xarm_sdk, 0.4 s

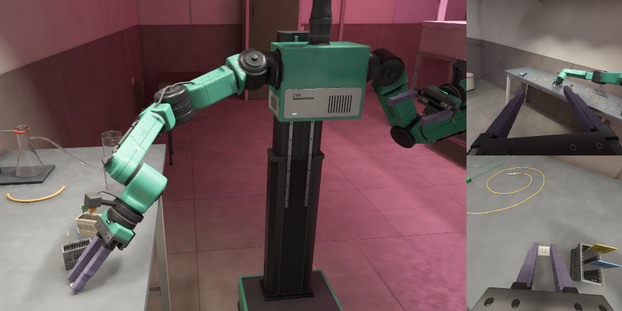R 514 -617 14, 34 -62 -70, -88 -48 0, 24. L 369 110 292, 42 -90 -7, -86 -42 30, 80. Camera 1136 -383 510, -92 11 -37, 12 99 0
right.set_servo_cartesian([513.5, -616.6, 14.5, 180.0, -45.4, -61.4])
right.set_gripper_position(259)
left.set_servo_cartesian([369.4, 110.0, 292.2, 103.2, -72.0, 12.3])
left.set_gripper_position(850)

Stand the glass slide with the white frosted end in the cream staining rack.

right.set_servo_cartesian([513.2, -617.2, 22.1, 179.7, -45.1, -61.2])
right.set_gripper_position(232)
left.set_servo_cartesian([370.1, 109.0, 292.0, 103.2, -72.1, 12.3])
